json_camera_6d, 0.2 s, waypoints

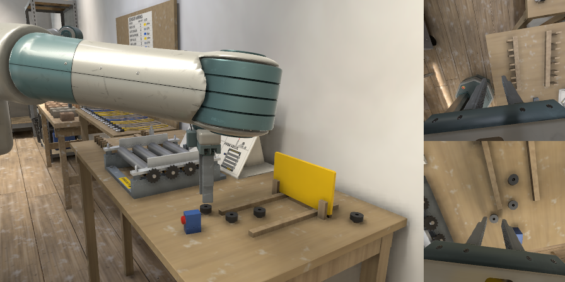R -14 128 816, 0 97 24, 17 24 -96, 43. L -534 -147 1328, 0 97 24, 85 -13 51, 43. Base. Camera 375, 1 -97 -24
{"right": {"position": [-0.014, 0.128, 0.816], "rotation": [0.986, -0.038, 0.164, 0.168, 0.241, -0.956], "gripper": 0.043}, "left": {"position": [-0.534, -0.147, 1.328], "rotation": [-0.523, -0.209, 0.826, 0.852, -0.125, 0.508], "gripper": 0.043}, "base": [0.000, 0.000, 0.000]}

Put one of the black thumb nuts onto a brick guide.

{"right": {"position": [-0.014, 0.129, 0.817], "rotation": [0.989, -0.032, 0.143, 0.147, 0.241, -0.959], "gripper": 0.043}, "left": {"position": [-0.534, -0.147, 1.328], "rotation": [-0.523, -0.209, 0.826, 0.852, -0.125, 0.508], "gripper": 0.043}, "base": [0.000, 0.000, 0.000]}
